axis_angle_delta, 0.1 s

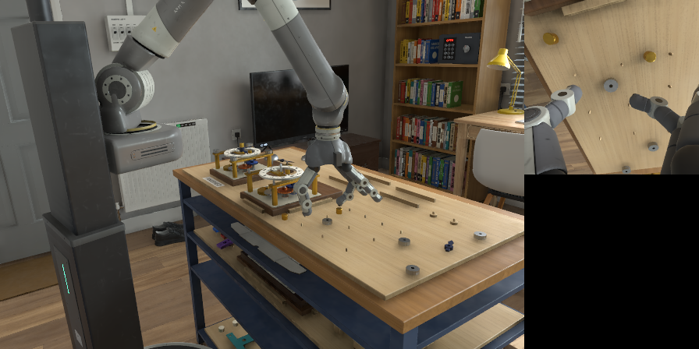R 390 -367 66, 0 1 -100, 90 -45 0, 68, tips 0 -56 176, 30 121 160, 0 35 163, -30 124 157. Base. Camera -376 -1000 461, 63 72 -30, 74 -67 -5

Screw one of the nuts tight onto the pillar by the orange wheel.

position: 0.0 -0.1 -0.9; rotation: -0.93 -0.36 0.02 0.3; gripper: 5.7; thumb: 0.0 1.1 -0.5; index: 0.0 0.3 -0.3; middle: 0.0 -0.3 -0.3; ring: 0.0 0.0 0.0
base: 0.0 0.0 0.0
